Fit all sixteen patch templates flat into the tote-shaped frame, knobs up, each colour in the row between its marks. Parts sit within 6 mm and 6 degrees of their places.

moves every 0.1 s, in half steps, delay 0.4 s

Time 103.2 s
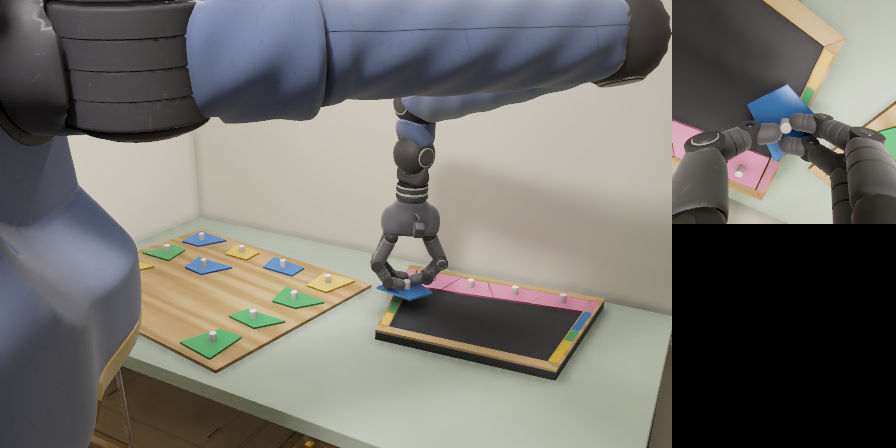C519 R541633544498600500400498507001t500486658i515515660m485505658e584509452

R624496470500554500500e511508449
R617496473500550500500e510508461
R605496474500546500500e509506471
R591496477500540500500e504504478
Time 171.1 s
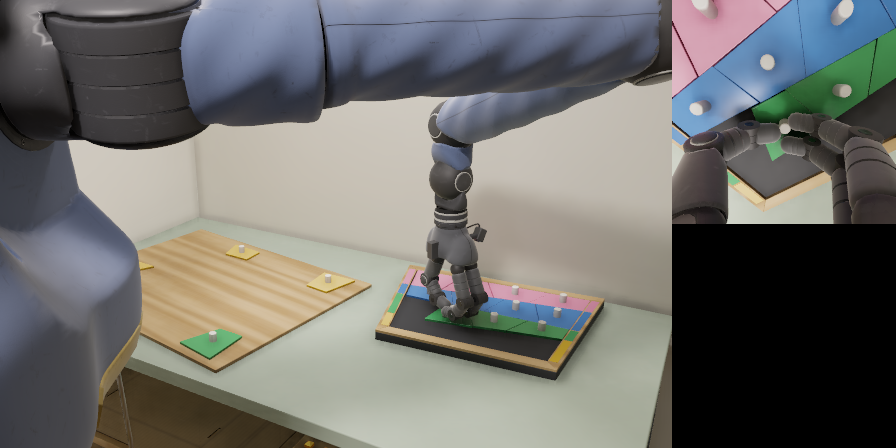C519 R553641531504600497551496414003t500485659i515514661m485507659e587507444

Ri500493496m500498499
Rt500505498
Ri500492496m500498499
Rt500504499i500494497m500499500
Rt500501499i500498499m500501500
R500498498t500499500i500501500
Rt500497500i500502500m500503500
R500496498t500496500i500504500m500504500
Rt500495500i500505500m500505500
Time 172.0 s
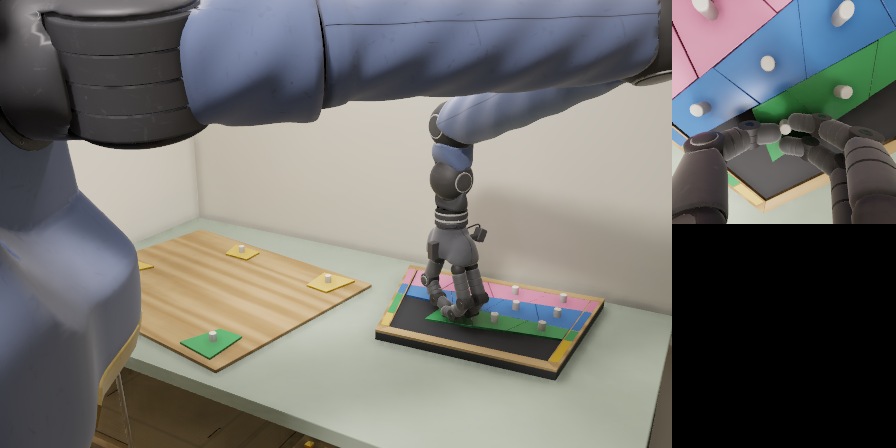C519 R553641532504600498551496414002t500485658i515514660m485505658e587507444

R498492500t500490501i500508500m500514501
R496484498t500490501i500505500m500513502
R492474497t500495501
R478466494t500501500m500505501
R459462490500502500500
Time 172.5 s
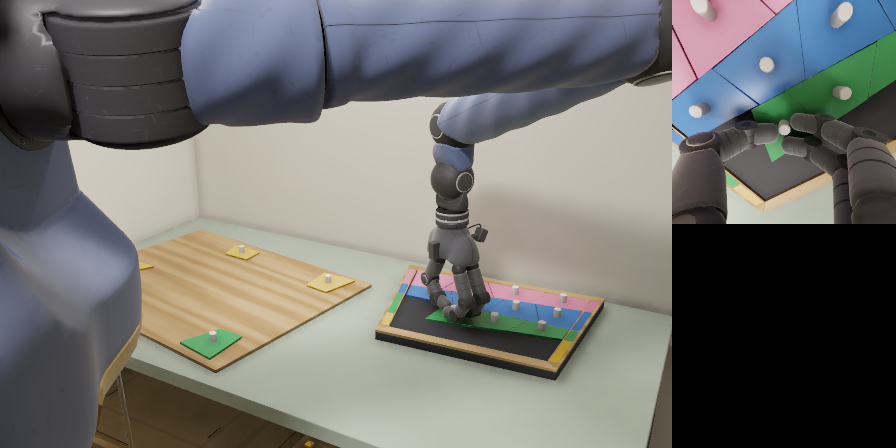C519 R554641532504600497551496414010t500481658i515518660m485510658e587507444

R429470485500504500500
R403484481500504500500e489492531
R384494477498504500500e486492545
R372496475498506500500e478498558
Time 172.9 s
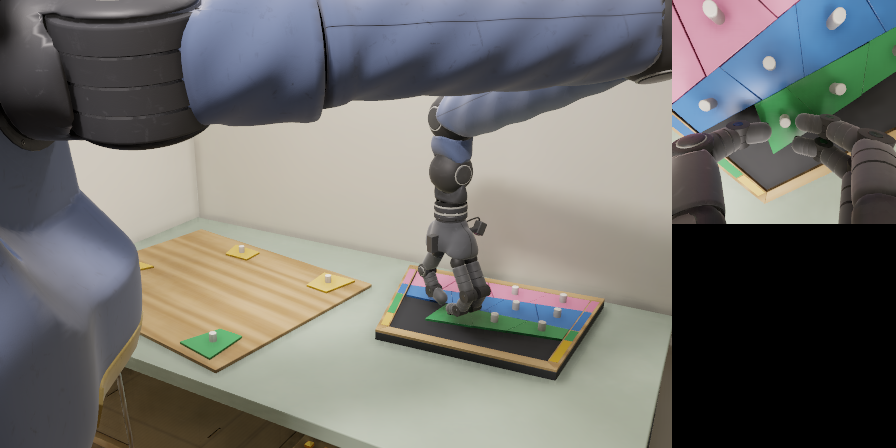C519 R551636531504600498551496414024t500475659i515522660m485522660e587505443

R368498473500506500500e474498564
R370498473500506502500e469502567
R370496473e465500573
R368498471498504502500e458500582
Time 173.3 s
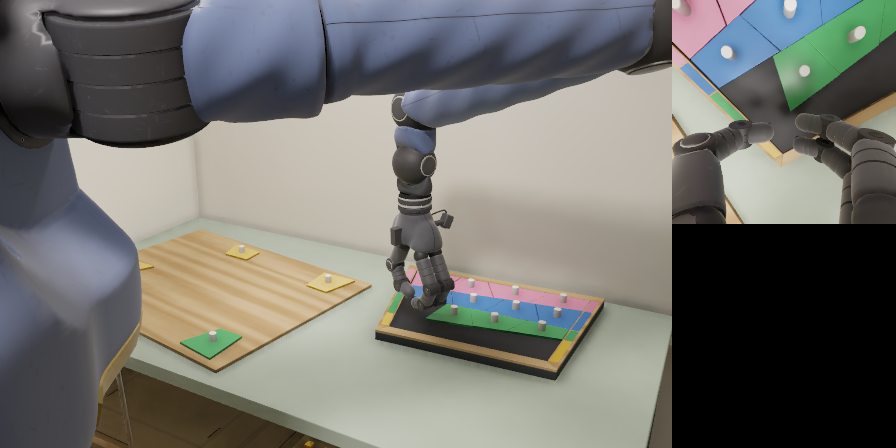C519 R529633527505600497548495412023t500476659i515522660m485522660e584503453

R368496473500506502500e452504584
R368498473500506502500e443508589
R372498471498506502500e437510590
R372496473498506502500e429506594
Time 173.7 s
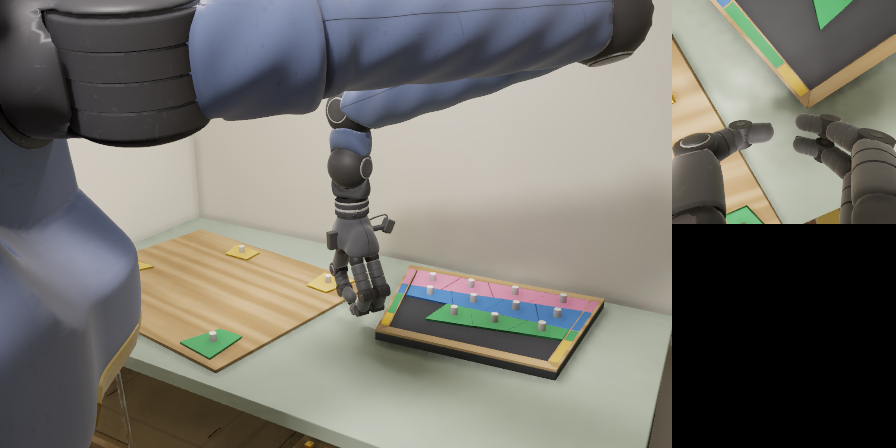C519 R501633521505600497545496411023t500476659i515522660m485522660e575503470

R380500474500504502500e425508587
R390498477500504502500
R407496481500504502500
R423498483
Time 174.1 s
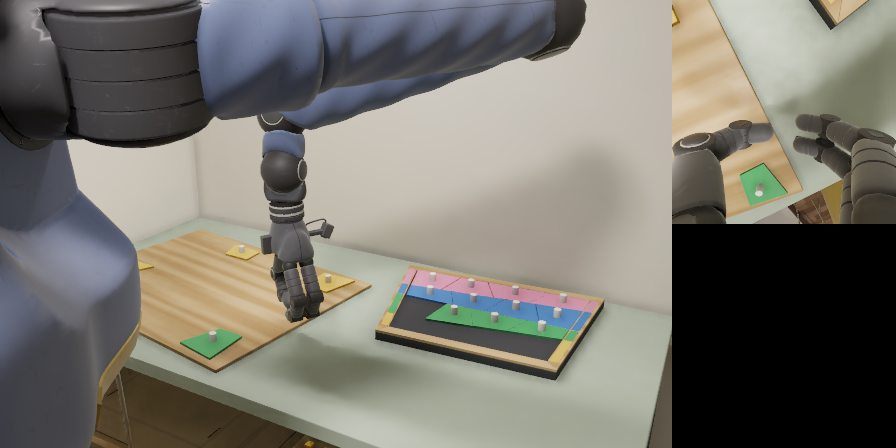C519 R470633515504600497540495408023t500476659i515522660m485522660e560504492

R439502484498502502500
R455504490e469510525
R471508493e480506516
R482510494
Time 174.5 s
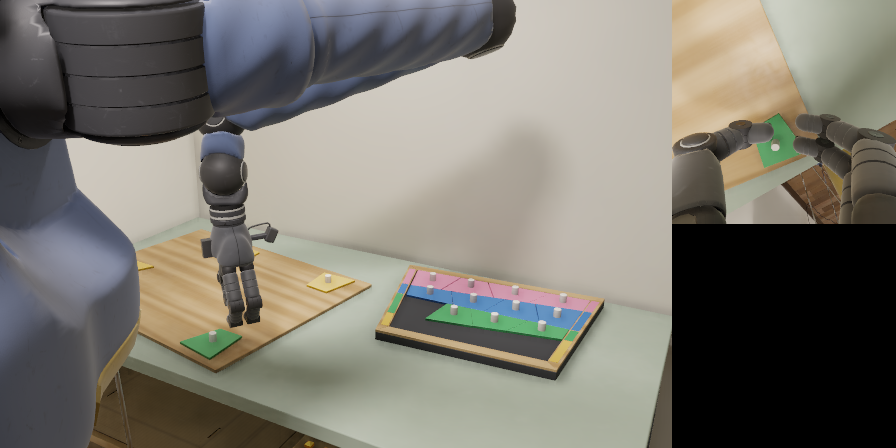C519 R452633511504600497537496407023t500476659i515522660m485522660e544506508

R490512497
R496514498
R498510500502502500500
R500506500
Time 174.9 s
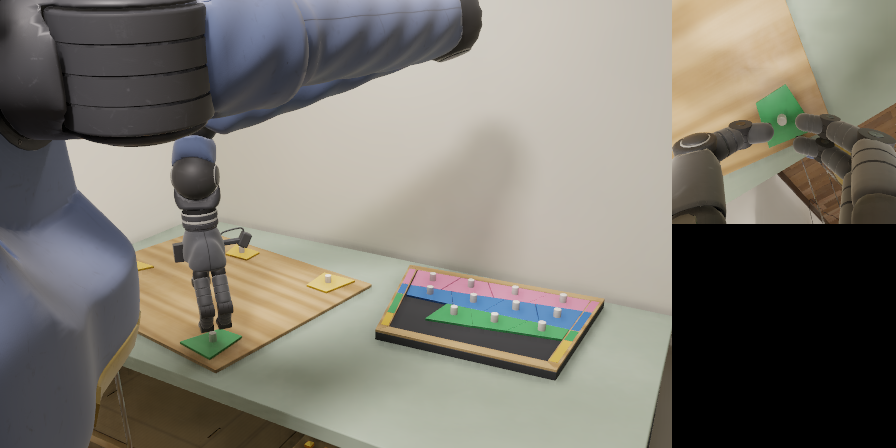C519 R443635510504600496537495407023t500476659i515522660m485522660e538507513

hold
R498498498
hold
hold
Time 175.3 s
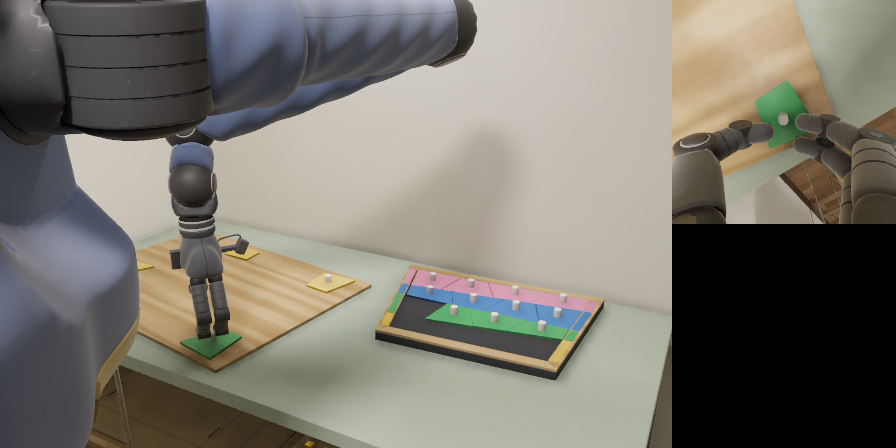C519 R443638510503600496536495407023t500476659i515522660m485522660e538509513

hold
R498506498t500506500i500495500m500495500
R498516498
R498522498498500500500i500495500
R498520498t500503500i500494500m500495500
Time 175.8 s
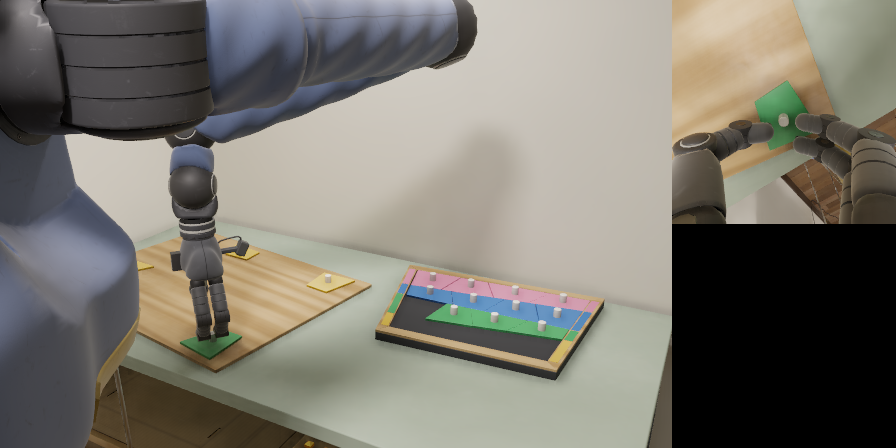C519 R443638510503600496536495407023t500476659i515522660m485522660e538509513

R498512498t500503500i500495500m500495500
Ri500494500m500495500
Rt500503500i500498499m500495500
Rt500498500i500500499m500495500
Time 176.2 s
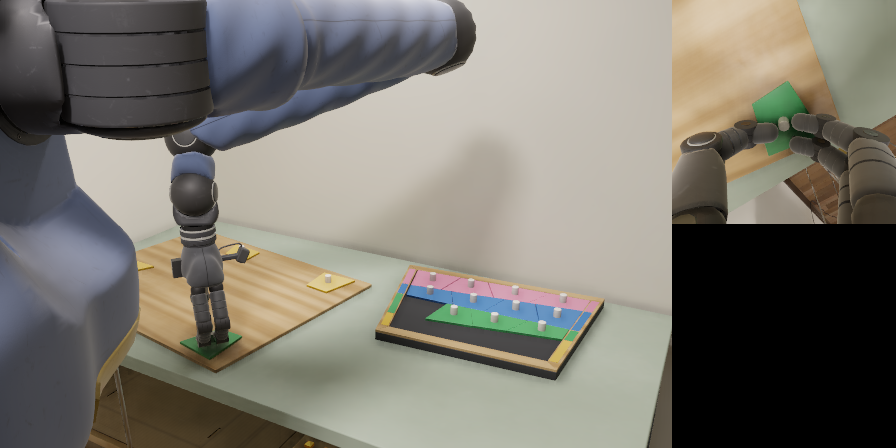C519 R443643509503600495536494407012t500482659i515517660m485517660e537513514

Rm500495500
Rt500500499i500499499m500501500
Rt500503499i500497499m500500499
Rt500506498i500495498m500499498
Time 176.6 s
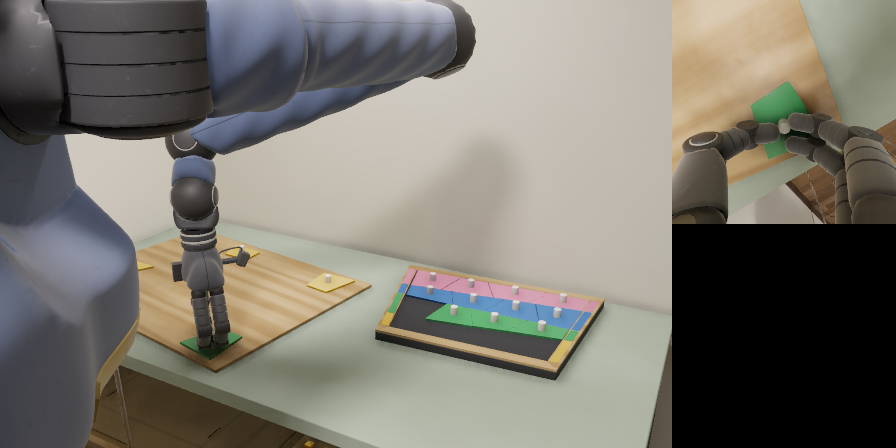C519 R443643509503600495536495407006t500484659i515514661m485511660e537513513

R496496500t500506498i500494498m500496498
R498484500
R502470500502502500500
R514458503502514500500t500503499i500495498m500501501
R531452507502530500500t500502499i500496498
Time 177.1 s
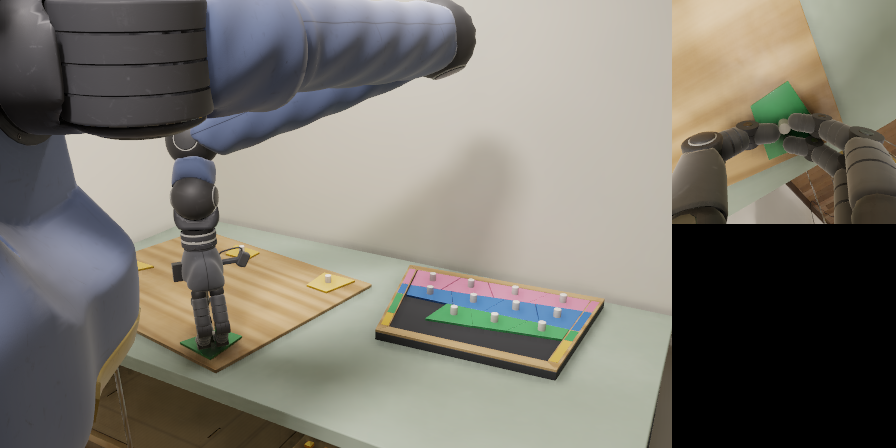C519 R443643509503600495536494407004t500485658i515514660m485509659e537513514

R559464516502552500500e564472444
R582480524502572498500i500495498
R600492530502586500500t500503498
R607494535504596500500m500499500
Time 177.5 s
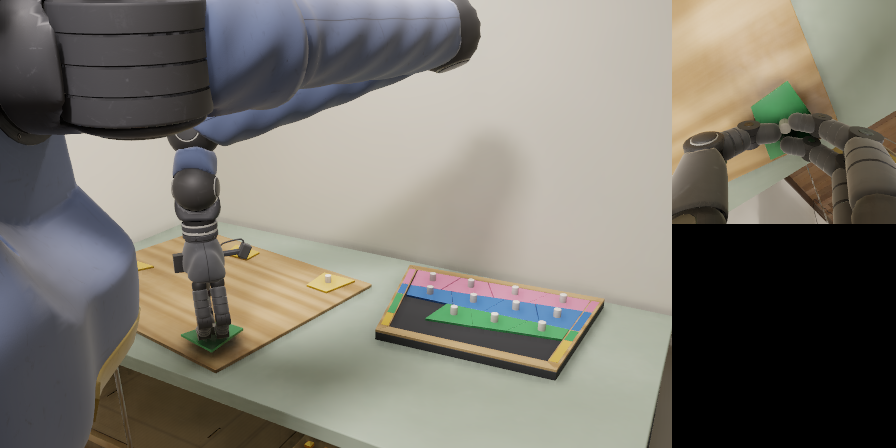C519 R445637510503600496529496404003t500485659i515514661m485507658e543508509

R611498535504598498500t500504497i500494497m500499499e584500402
R611498535504598498500t500505497
R611498535502600500500i500493497m500498499
R612500531502600500500
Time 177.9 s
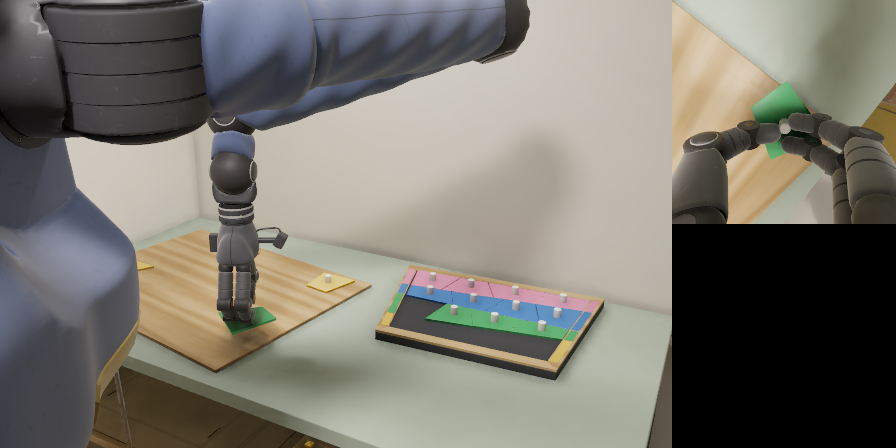C519 R464633516501600497473497404003t500485659i515514661m485508659e561507491

R611496533502598500500t500506497i500492496
R611496533502598500500
R611496535502598500500
R607496533502596502500
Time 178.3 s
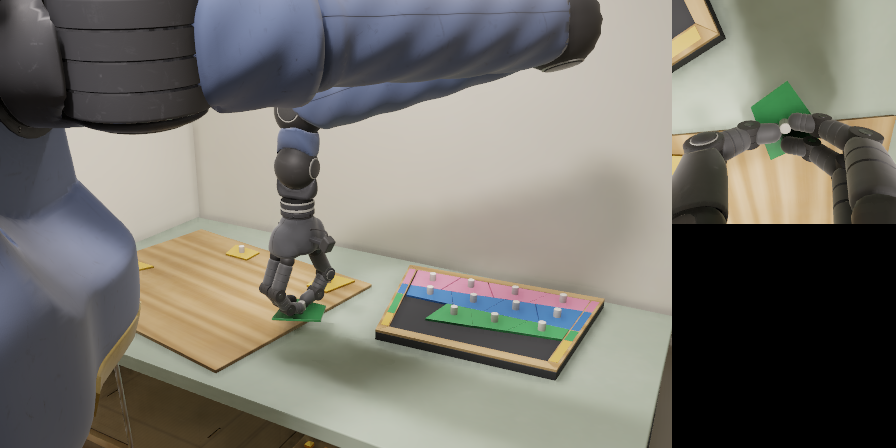C519 R488633524499600498414498448002t500485658i515514661m485506658e575508471

R600496530502590502500
R592496527500582502500
R578496524500570502500
R564498520500558500500e508490481
